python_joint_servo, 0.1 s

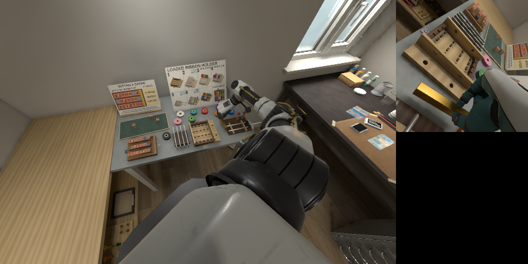R joints 3 60 63 99 -72 -98, 345 -570 69, 13 -7 -99, 48 88 0, 2, tips 15 34 124, 16 57 126, 7 45 63, -10 42 56, -22 42 51. Torso joints 446. Base. Head -44 55. Camera 41 -57 737, 41 -39 -82, -70 -71 0
arm.servo_j([0.056, 1.042, 1.099, 1.732, -1.257, -1.704])
arm.gripper.move(0.002)
arm.move_thumb(0.015, 0.034, 0.124)
arm.move_index(0.016, 0.057, 0.126)
arm.move_middle(0.007, 0.045, 0.063)
arm.move_ring(-0.010, 0.042, 0.056)
arm.move_little(-0.022, 0.042, 0.051)
torso.move(0.446)
base.move(0.000, 0.000, 0.000)
head.move(-0.775, 0.966)

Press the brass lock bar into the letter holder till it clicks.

arm.servo_j([0.199, 1.013, 0.981, 1.654, -1.355, -1.737])
arm.gripper.move(0.000)
arm.move_thumb(0.018, 0.063, 0.111)
arm.move_index(0.022, 0.027, 0.111)
arm.move_little(-0.022, 0.042, 0.050)
head.move(-0.772, 0.965)
